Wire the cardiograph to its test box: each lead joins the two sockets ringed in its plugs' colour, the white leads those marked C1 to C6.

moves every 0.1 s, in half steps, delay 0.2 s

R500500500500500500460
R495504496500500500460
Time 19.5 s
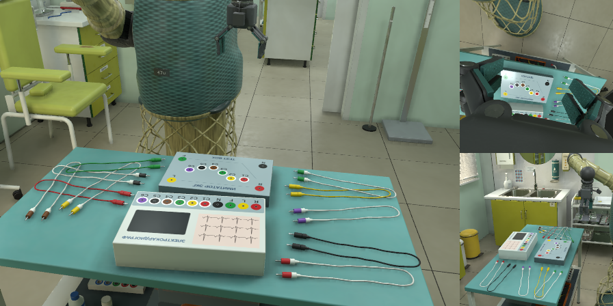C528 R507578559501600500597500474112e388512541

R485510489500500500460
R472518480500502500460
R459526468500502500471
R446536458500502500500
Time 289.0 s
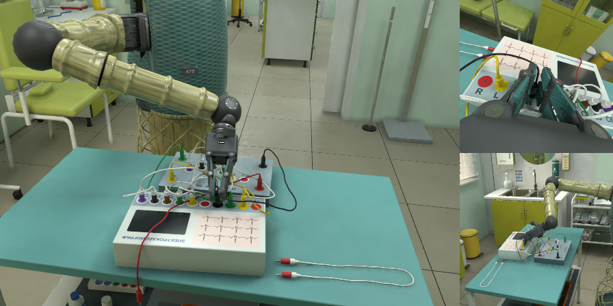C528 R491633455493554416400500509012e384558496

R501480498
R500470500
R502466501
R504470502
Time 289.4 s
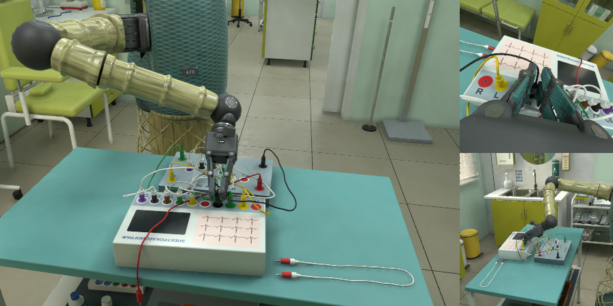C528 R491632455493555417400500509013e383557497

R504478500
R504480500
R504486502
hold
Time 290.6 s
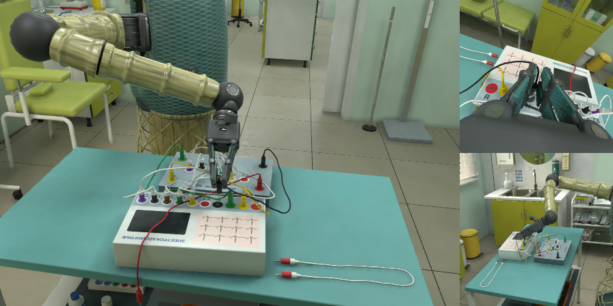C528 R492622455493557418400500509012e382552498

R498470478516500498500
R498486469518500499500
R499502465518500499500
R499514471516500498500
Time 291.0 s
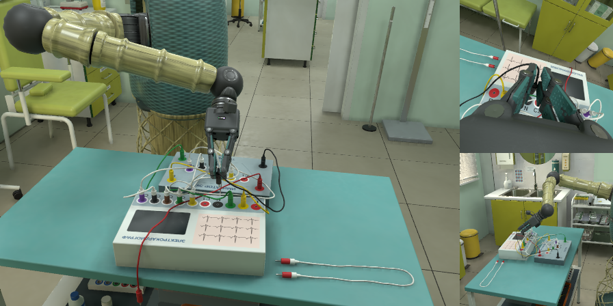C528 R492616451493565424400500509012e379549499

R498530484510500497500
R500540496505498498500e498528495
R499542502504498500500e502528494
R501536507e504522495
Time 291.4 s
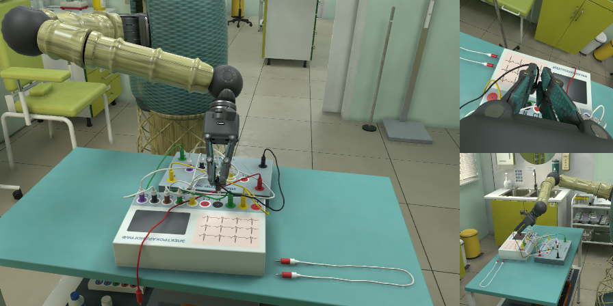C528 R491620446494572431400500509012e378553498

R501526513
R502518516
R501508509
hold
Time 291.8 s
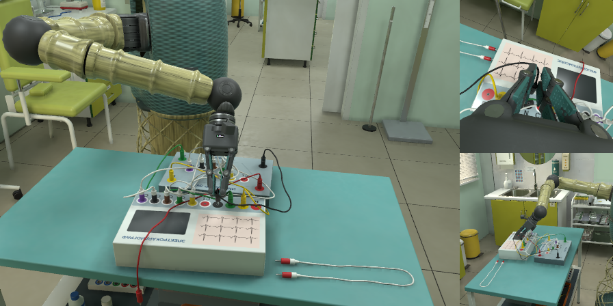C528 R491627447495573432400500508012e379556498

hold
hold
R498504504
R495510507
R496512509
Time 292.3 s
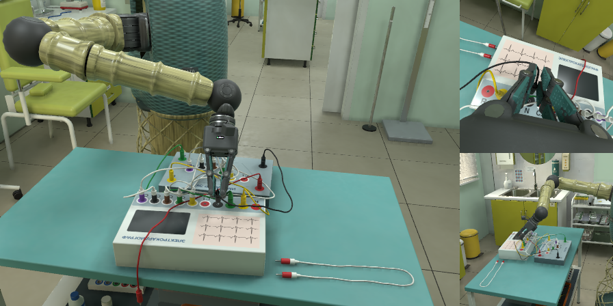C528 R491628448495573432400500508012e379556498

R499510508
R502506512
R502500516
R502500512
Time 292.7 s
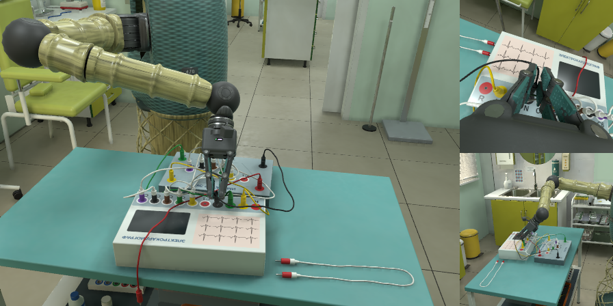C528 R491631450495573432400500508012e378557498

R500504504
R499508502
R500508500
R500506500
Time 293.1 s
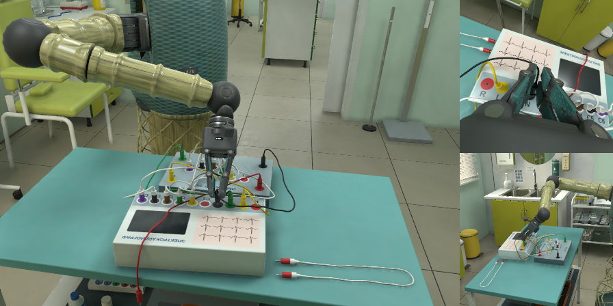C528 R491631452495573432400500508012e378557497

hold
R499508502
R500508504
R501508507
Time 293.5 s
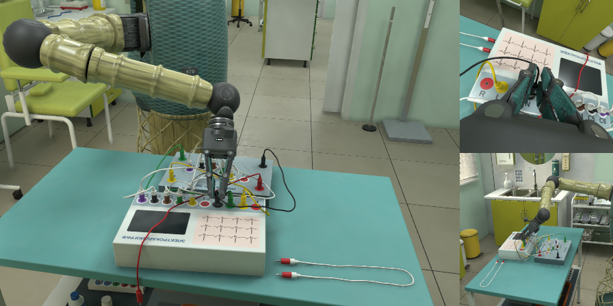C528 R491631452495573432400500508012e378557497

R501506509
R502506512504500502500
R501506513
R500508515
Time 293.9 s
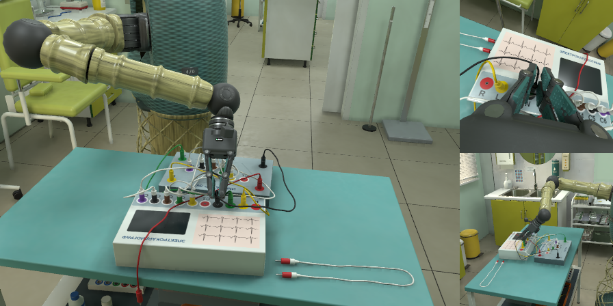C528 R491631453494572431400500508012e379557497

R500508515
R501508509
R501508507
R501508507
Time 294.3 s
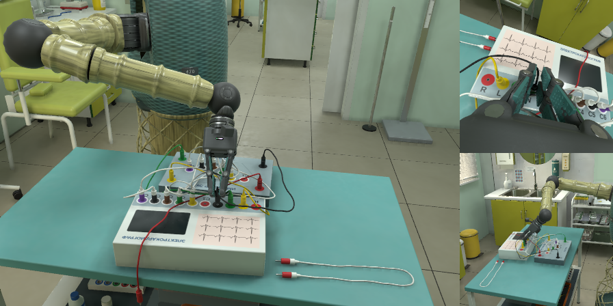C528 R491632454495572431400500508012e379557497

hold
hold
R501508503
R500512500
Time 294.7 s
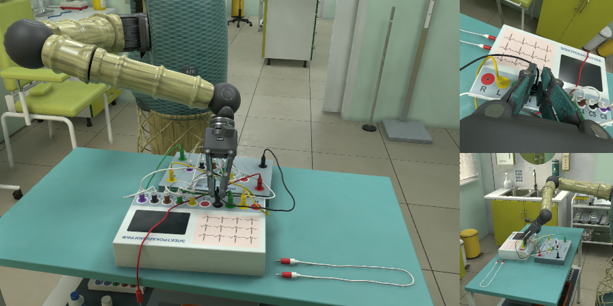C528 R491632454494572431400500508012e379557497

R500516500
R501518498
R501522498
R499524497
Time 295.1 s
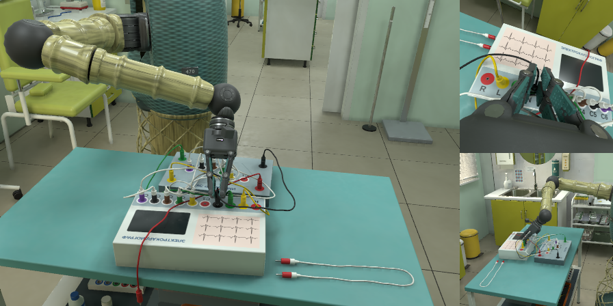C528 R491633454494573432400500508012e379558497

R499526497
hold
hold
hold
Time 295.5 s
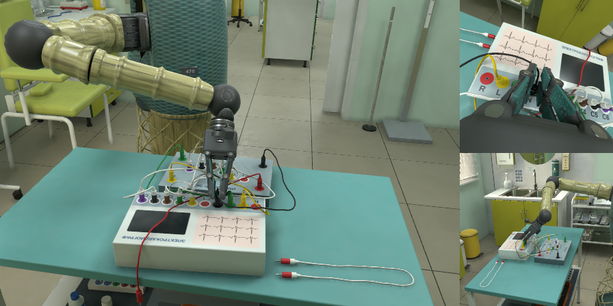C528 R491634454495573432400500508012e379558497

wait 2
R500510500
R499502502
R499498502
hold
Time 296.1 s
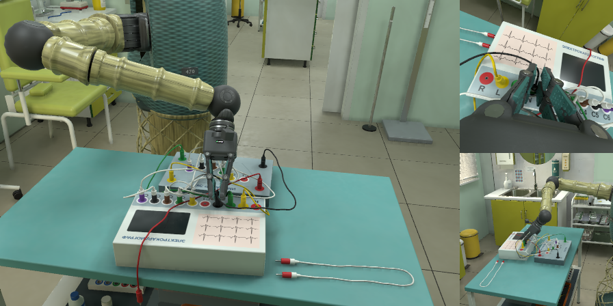C528 R491634454495573432400500508012e379558497

hold
R499500502500500500510
R499500502500500500507
hold
R502504501
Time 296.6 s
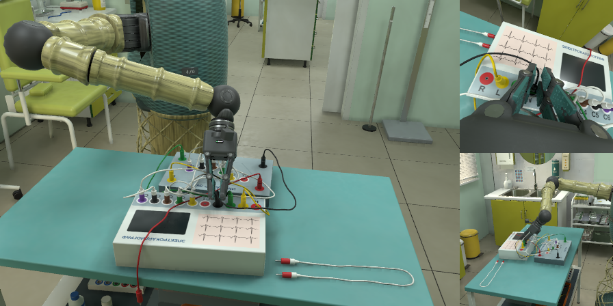C528 R491634454495573432400501508019e379558497

R502502501
R501494509
R501484518
R504470528
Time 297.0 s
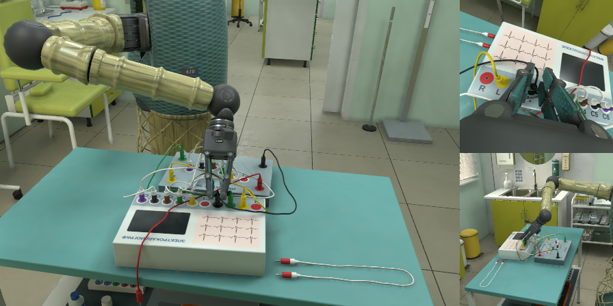C528 R491633455495573432400500508019e379558497

R506456533502496501500
R509442525506486500500
R511434515513474501500e469472513
R520432499519464501500e464476513
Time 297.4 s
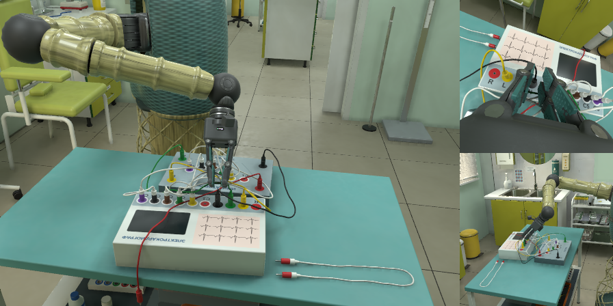C528 R492625460497574433400500504019e377553499

R527446481521460502515e472484510
R545468464520456504500
R560488453522454505500
R572500445523452507500
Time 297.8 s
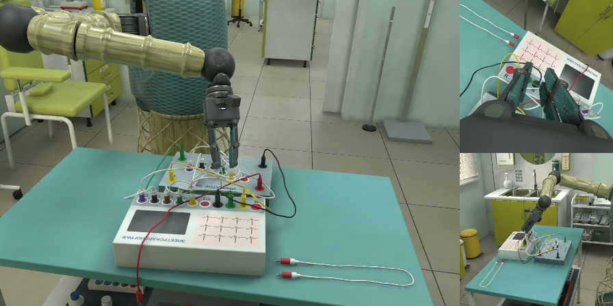C528 R498613457513583446403499475034e373549500

R579506439522450509500
R582512438519448512500e584534480
R579518439518446514500e596542481
R573528443517448516500
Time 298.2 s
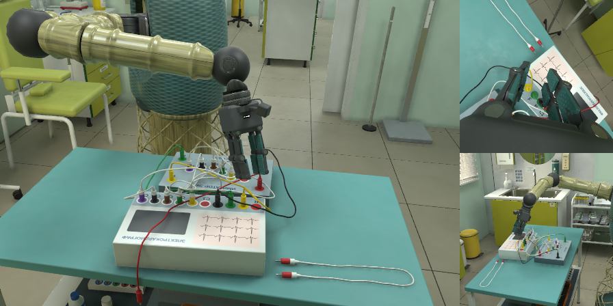C528 R514614444522592468419499442034e387553497

R567540447517448518500
R559556455514446519500
R551570460511448520500
R542578467508450523500
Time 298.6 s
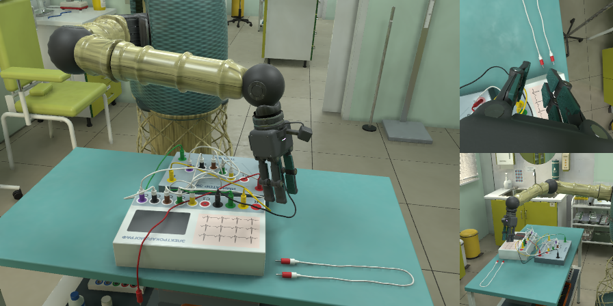C528 R529623433519598489448501415034e411562495

R533580472504454521500
R526570478503460519500
R520556482500468515500
R516540487499478513500
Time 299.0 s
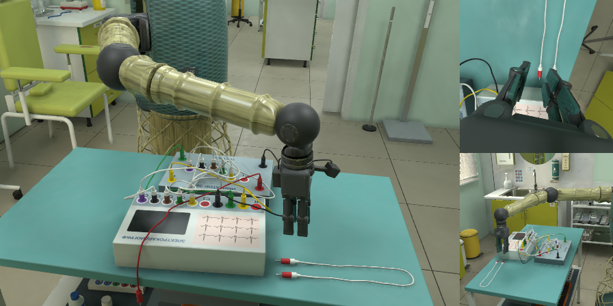C528 R537640426505600501483501402034e436573498

R510526491499486508500
R503512497
R498504499
hold
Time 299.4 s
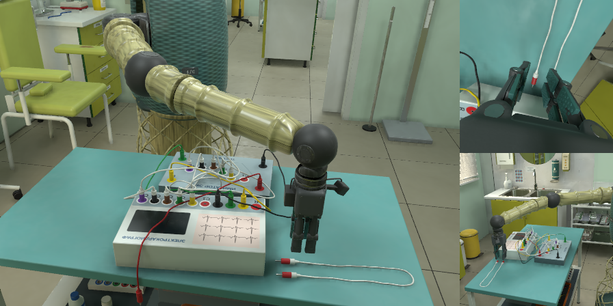C528 R539645425500600501492501400034e447577502

hold
hold
hold
R500510500500498500488
